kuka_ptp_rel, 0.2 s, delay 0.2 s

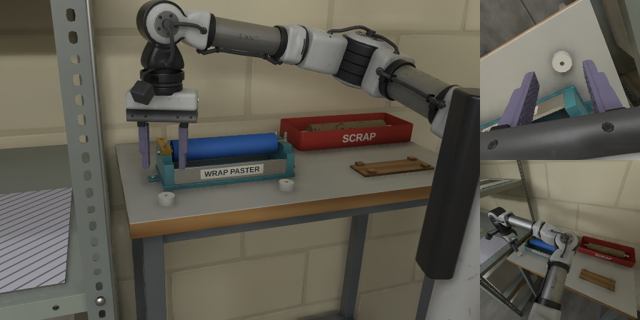R joints -18 101 -81 92 -78 98 -70, 463 487 86, -1 1 -100, -2 100 1, 50. Torso joints 553. Camera -228 385 350, 94 -4 -35, -3 -100 3

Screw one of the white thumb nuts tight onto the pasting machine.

PTP_REL {A1 0.75, A2 -2.05, A3 -2.02, A4 0.53, A5 -2.12, A6 -1.94, A7 -1.42}
